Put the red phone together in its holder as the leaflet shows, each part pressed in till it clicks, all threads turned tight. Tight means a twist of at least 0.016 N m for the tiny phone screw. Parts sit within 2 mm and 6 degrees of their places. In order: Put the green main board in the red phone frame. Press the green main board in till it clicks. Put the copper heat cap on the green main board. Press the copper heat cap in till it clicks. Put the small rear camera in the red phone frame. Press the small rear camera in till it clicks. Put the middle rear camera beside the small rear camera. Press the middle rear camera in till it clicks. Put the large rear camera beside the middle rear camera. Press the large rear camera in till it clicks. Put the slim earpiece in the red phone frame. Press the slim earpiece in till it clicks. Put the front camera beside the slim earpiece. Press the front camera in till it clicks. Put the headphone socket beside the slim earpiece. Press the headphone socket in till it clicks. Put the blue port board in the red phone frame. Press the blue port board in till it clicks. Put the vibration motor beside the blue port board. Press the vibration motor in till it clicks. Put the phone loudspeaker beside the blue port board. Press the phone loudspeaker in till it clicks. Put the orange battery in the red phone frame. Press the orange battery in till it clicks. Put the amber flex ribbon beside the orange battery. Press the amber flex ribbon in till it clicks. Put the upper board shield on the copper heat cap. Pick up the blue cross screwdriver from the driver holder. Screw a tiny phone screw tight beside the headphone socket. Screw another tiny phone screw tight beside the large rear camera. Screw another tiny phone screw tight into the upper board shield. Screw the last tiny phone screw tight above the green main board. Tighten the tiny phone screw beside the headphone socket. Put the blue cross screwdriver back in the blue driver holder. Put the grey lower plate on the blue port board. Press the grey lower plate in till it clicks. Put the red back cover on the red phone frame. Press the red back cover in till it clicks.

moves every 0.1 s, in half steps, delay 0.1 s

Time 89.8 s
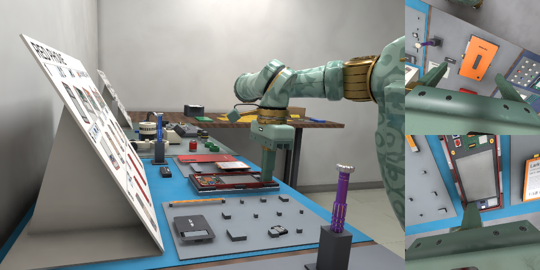C510 R539551404499600500473500596000e537500475 L559499287500600500541500409110e622462257

R500500500
hold
hold
hold
R500490500
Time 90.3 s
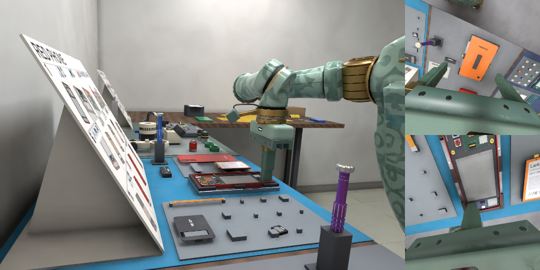C510 R539551404500600500473500596000e536500475 L559498287500600500541500409110e622462257

R499480496500498500528
R498476474500496500500
R496476444500494500500
R492480416500490500500
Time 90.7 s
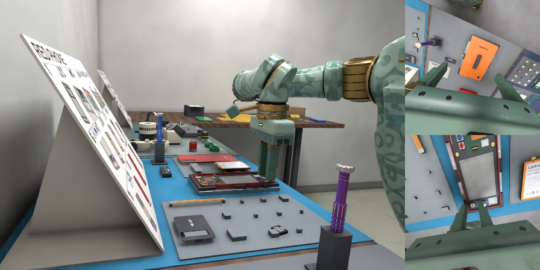C510 R538548402500600500472500596028e535499473 L559498287500600500541500409110e622461257

R491484398500486500500
R492492390498486500500
R490498390498486502500
R490508390498486502500
